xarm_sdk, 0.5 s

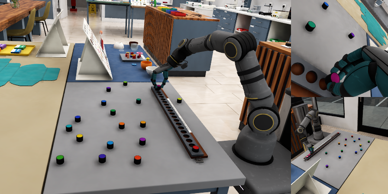R 319 -408 849, 0 0 -100, 96 -27 1, 14, tips 12 25 104, 21 52 106, 5 52 105. Base. Camera 700 678 1280, -26 -88 -40, -97 25 7
arm.set_servo_cartesian([318.7, -407.6, 849.4, 179.7, 0.1, 74.5])
arm.set_gripper_position(147)
arm.move_thumb(12.5, 25.4, 104.4)
arm.move_index(20.9, 52.1, 105.9)
arm.move_middle(4.9, 51.7, 105.2)
base.move(0.0, 0.0, 0.0)

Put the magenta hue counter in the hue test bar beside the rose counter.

arm.set_servo_cartesian([317.7, -408.3, 837.0, 179.7, 0.1, 74.5])
arm.set_gripper_position(0)
arm.move_thumb(13.7, 36.3, 101.4)
arm.move_index(19.5, 45.3, 103.9)
arm.move_middle(4.8, 47.8, 103.8)
